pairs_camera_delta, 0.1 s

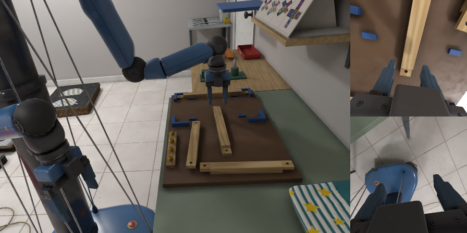R -229 196 617, 23 88 42, -36 48 -80, 94. L 174 -67 1069, 8 87 48, -100 6 6, 50. Base. Camera 555, -9 -87 -48

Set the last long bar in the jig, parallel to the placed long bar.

R: position x=+0 y=+0 z=+0 | L: position x=-1 y=+16 z=-23 | base forward=+0 left=+0 turn_left=+0.0
